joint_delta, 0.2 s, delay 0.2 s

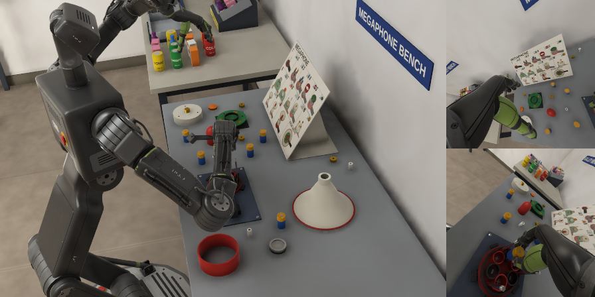R joints 34 52 -45 122 66 -66 -8, 388 -139 87, -1 0 -100, 48 88 0, 18, tips 16 30 125, 24 63 126, 7 63 126, -10 43 56, -22 42 51. L joints 108 25 -65 104 77 -110 73, 448 63 431, 0 0 -100, -100 0 0, 96, tips 15 12 123, 21 -106 124, 4 -106 125, -13 -107 122, -28 -104 102. Torso joints 456. Base. Camera -288 -1356 1163, 40 70 -59, 84 -54 -8

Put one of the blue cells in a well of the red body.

R494502501500500509497485t502518494i498489497m500493497r500500500l500500500
